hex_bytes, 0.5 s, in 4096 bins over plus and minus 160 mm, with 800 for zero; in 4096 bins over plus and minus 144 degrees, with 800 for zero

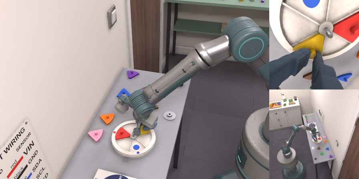R -6 864 773, -1 91 42, -83 -24 50, 10. Camera 910, -3 65 76, 100 4 0

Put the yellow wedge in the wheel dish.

7F97EE84D7F184381AFE9
